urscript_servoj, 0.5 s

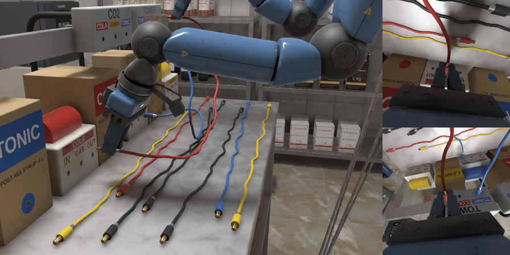R joints -9 25 113 -4 -112 6, 602 -151 316, 44 0 -90, 0 100 0, 12. L joints 12 13 86 5 -75 -12, 605 302 82, 42 0 -91, 1 100 0, 12. Torso joints 753. Base. Camera 263 974 364, 24 -92 -31, -97 -26 0
servoj([-0.1501, 0.4352, 1.9804, -0.0700, -1.9562, 0.1099]) # right
rq_move(223) # right
servoj([0.2012, 0.2307, 1.4969, 0.0924, -1.3012, -0.2128]) # left
rq_move(222) # left
set_torso([0.753])
set_base([0.000, 0.000, 0.0000])

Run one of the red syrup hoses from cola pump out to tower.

servoj([-0.1453, 0.4553, 1.9489, -0.0612, -1.9570, 0.1090]) # right
rq_move(254) # right
servoj([0.1978, 0.2447, 1.4678, 0.0902, -1.2852, -0.2081]) # left
rq_move(255) # left
set_base([0.000, 0.000, 0.0001])
